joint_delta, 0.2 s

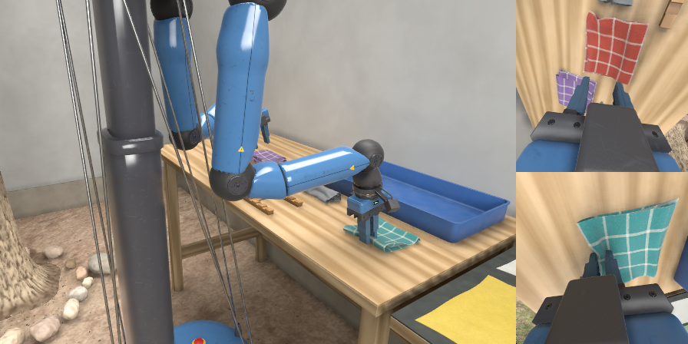R joints 16 -14 115 3 -92 -106, 376 -290 15, 17 0 -98, 98 0 17, 15. L joints 17 -2 123 4 -106 -105, 439 307 119, 26 0 -97, -97 0 -26, 44. Torso joints 706. Base. Camera -333 -854 478, 52 79 -32, 84 -54 1

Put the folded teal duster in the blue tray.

R501499500502509499496 B500500500
